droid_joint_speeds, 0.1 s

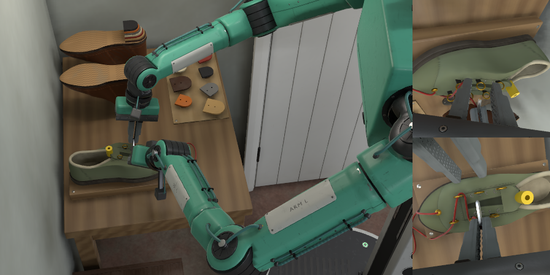R joints 48 21 -58 72 55 -73 115, 689 -105 141, 15 25 -96, 96 21 20, 4. L joints 56 20 -89 81 31 -39 -5, 668 -31 132, 52 -42 -74, 85 19 49, 26. Torso joints 850. Base. Camera 414 937 1450, 5 -63 -78, -100 -8 0

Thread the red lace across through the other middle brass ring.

[-0.03, 0.00, -0.26, 0.32, -0.81, 0.00, 0.57, 1.00, 0.17, 0.09, -0.19, -0.20, 1.10, 0.54, -0.58, 0.76, 0.000, 0.000, 0.000, 0.00]
